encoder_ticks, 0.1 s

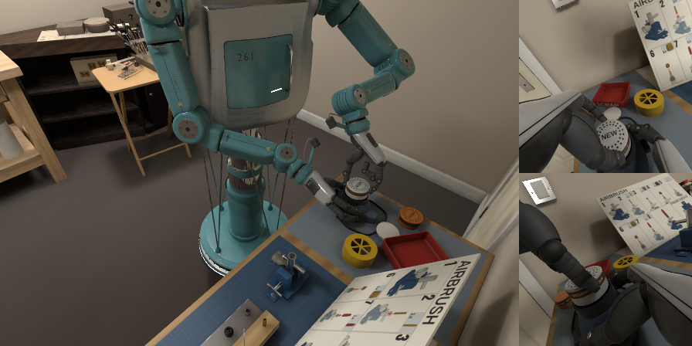R joints 19 -2 -59 71 -56 -28 149, 453 148 34, 33 85 -41, 93 -36 0, 84, tips 15 -1 125, 21 95 126, 4 100 126. L joints 41 41 -68 119 9 -84 107, 457 153 98, 18 -29 -94, -86 -52 0, 35, tips 14 -11 124, 15 -78 125, 6 -45 63. Torso joints 384. Base. Camera 900 -332 656, -69 30 -66, 38 92 2
2261,2028,1373,2855,1412,1728,3747,84,15,-1,125,21,95,126,4,100,126,2520,2515,1278,3401,2154,1097,3268,35,14,-11,124,15,-78,125,6,-45,63,384,0,0,2048

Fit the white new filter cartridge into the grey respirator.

2260,2028,1373,2852,1409,1728,3748,69,14,29,124,20,75,127,5,86,126,2513,2515,1276,3393,2147,1108,3269,20,15,-29,122,16,-63,122,6,-45,63,384,0,0,2048
